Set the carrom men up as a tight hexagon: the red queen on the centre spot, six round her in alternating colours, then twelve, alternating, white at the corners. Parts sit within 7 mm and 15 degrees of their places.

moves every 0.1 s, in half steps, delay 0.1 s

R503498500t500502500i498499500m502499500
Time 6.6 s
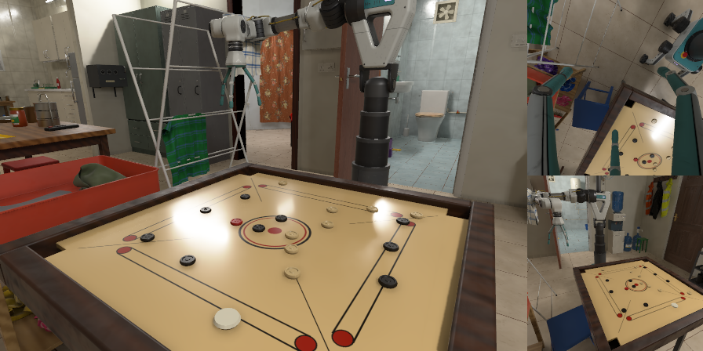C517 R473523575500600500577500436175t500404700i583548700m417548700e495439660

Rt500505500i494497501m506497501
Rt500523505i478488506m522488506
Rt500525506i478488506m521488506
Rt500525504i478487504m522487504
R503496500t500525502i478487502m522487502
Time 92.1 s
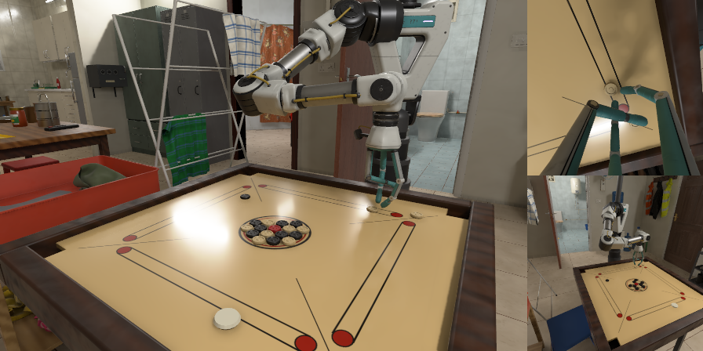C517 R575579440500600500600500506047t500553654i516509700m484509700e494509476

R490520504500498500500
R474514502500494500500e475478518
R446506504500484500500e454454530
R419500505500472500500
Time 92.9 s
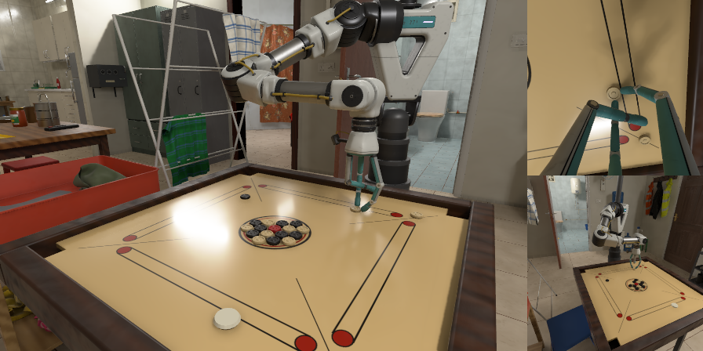C517 R557582441500600500596500527047t500553654i516509700m484509700e480494488

R367496504500452500500
R366496500500452500500
R364496493500452500500
R367496487499450501500
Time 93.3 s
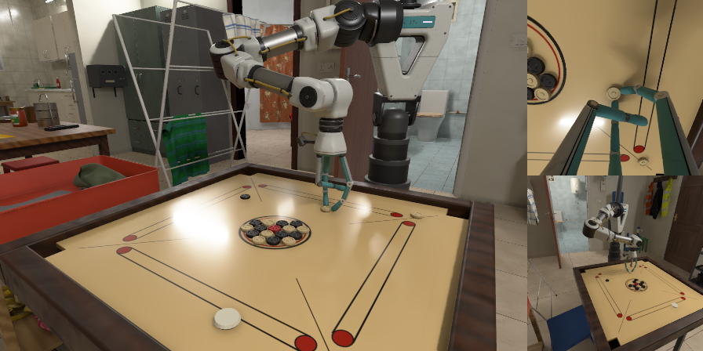C517 R534582441500600501584499554047t500553654i516509700m484509700e473479499

R378498481499450501500
R386496475499450501500
R394496465500450500500
R395496458500452500500
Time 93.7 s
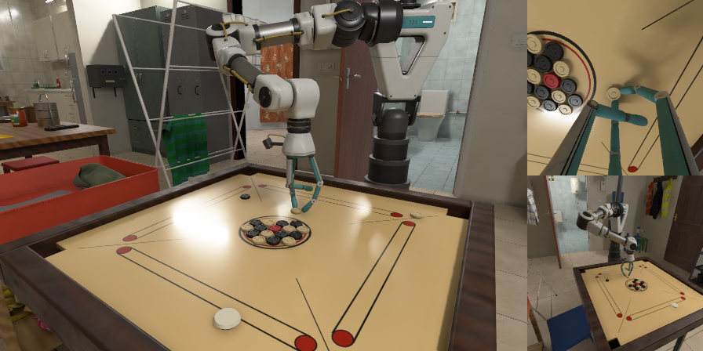C517 R517582438500600500570500572047t500553654i516509700m484509700e471469504

R407498453500456500500
R421498454499462501500
R445496461499472501500
R464496473499480501500
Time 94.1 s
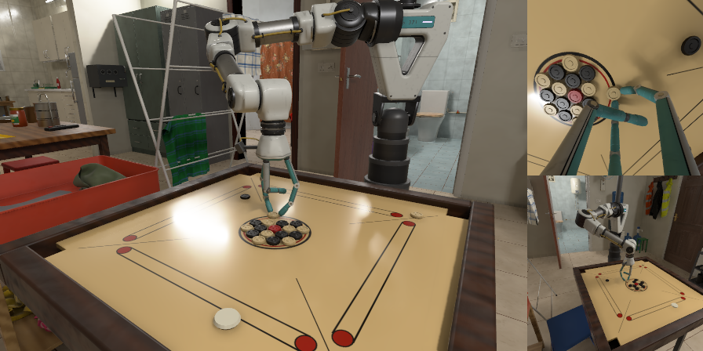C517 R501582431500600501550499587047t500553654i516509700m484509700e471469504

R482496484
hold
hold
hold
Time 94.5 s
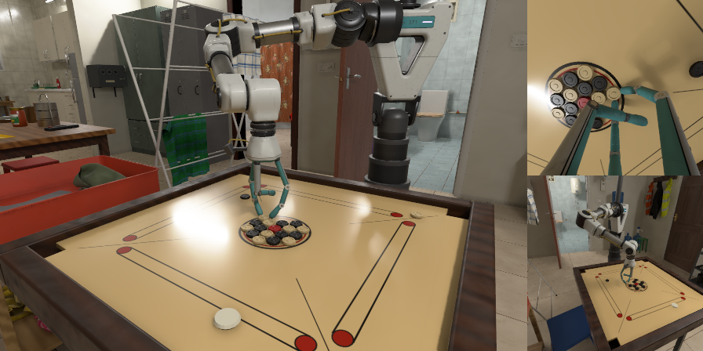C517 R499582428500600500546500589047t500553654i516509700m484509700e471470503

hold
R502484511500496500500
R503470524500488500500
R494464544500476500500
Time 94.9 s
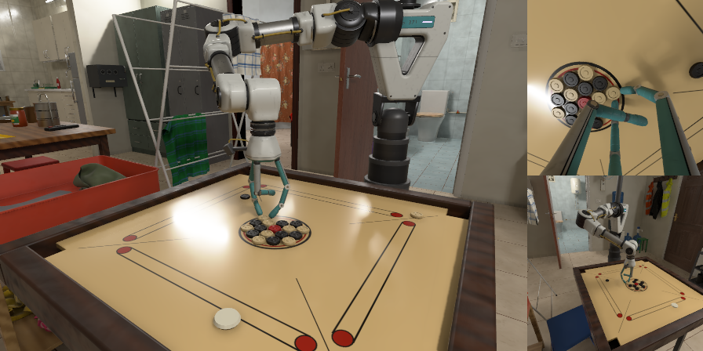C517 R499581429500600500544500590047t500553654i516509700m484509700e470468504

R485466563500464500500
R473478585500456500500
R466486601500452500500
R461492611500450500500
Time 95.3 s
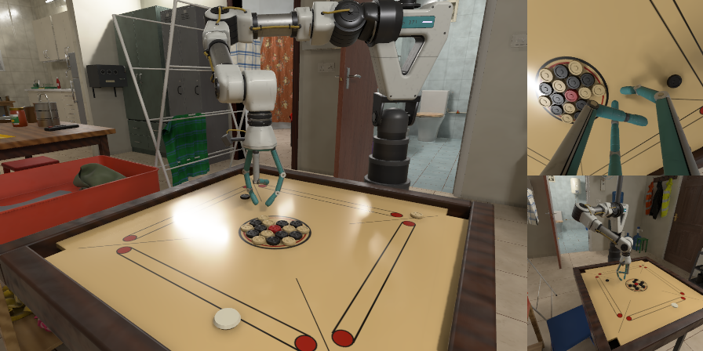C517 R495577440500600500524500597047t500553654i516509700m484509700e470456511

R458496613500450500500e508406553
R458500613500450500500
R460504612500452500500
R464508605500452500500
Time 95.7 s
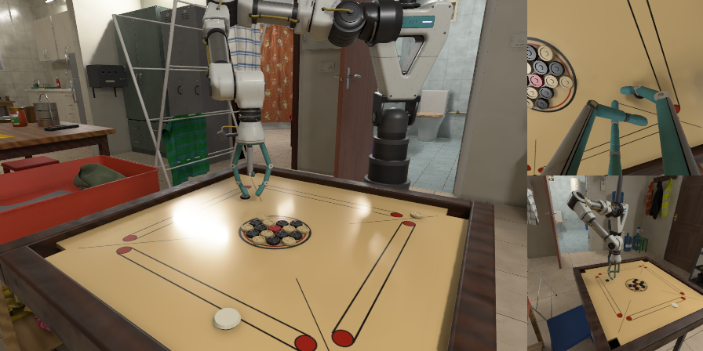C517 R489577458500600500497500600047t500553654i516509700m484509700e471441519

R467510591500454500500
R480508563500466500500
R489504535
hold
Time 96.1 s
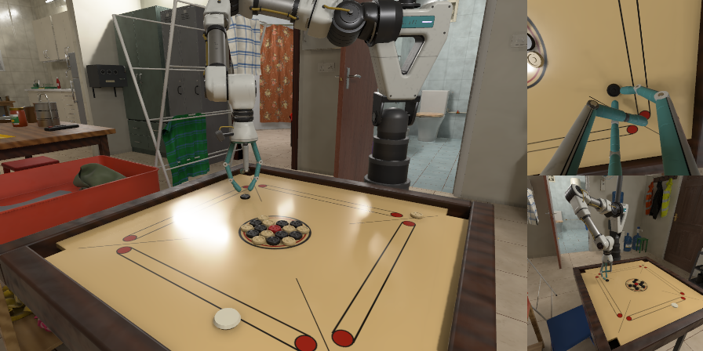C517 R484579469500600500477500597047t500553654i516509700m484509700e473434522

hold
hold
hold
R504510502500498500500
R504520499
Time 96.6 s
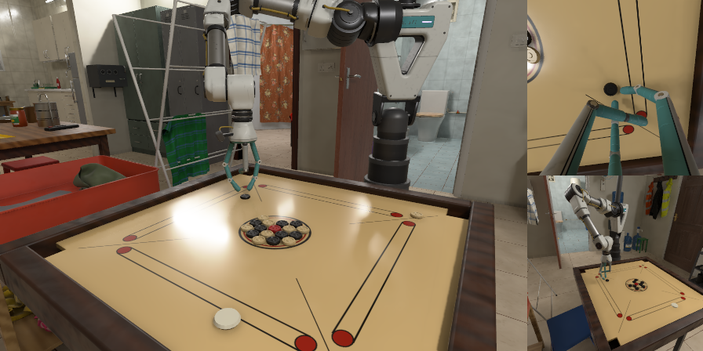C517 R484579470500600500476500597047t500553654i516509700m484509700e473434522

R510520490500500500500
R516514476500504500500
R535504453500510500500
R557500430500516500500
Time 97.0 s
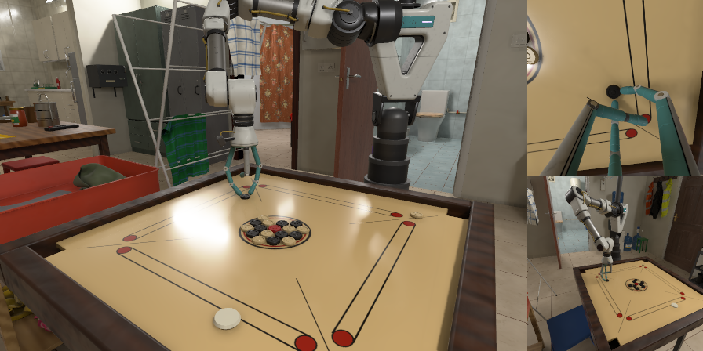C517 R486582467500600500477500597047t500553654i516509700m484509700e472438520

R574498406500526500500
R583498389500534500500
R582498379500540500500
R575496378501544501500
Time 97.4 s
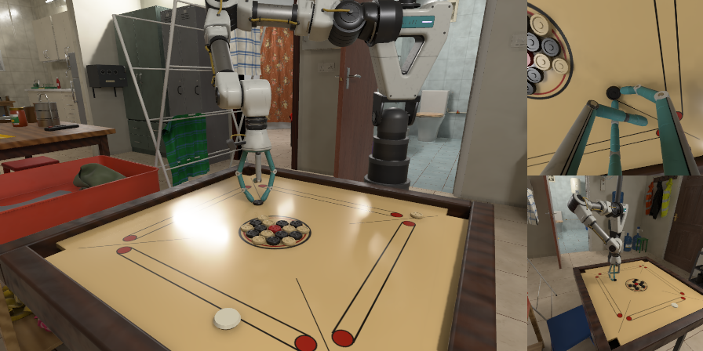C517 R498582451501600500493500600047t500553654i516509700m484509700e470452514

R561496390501544501500
R548496405499542501500
R534496425499538501500
R522496438499536501500
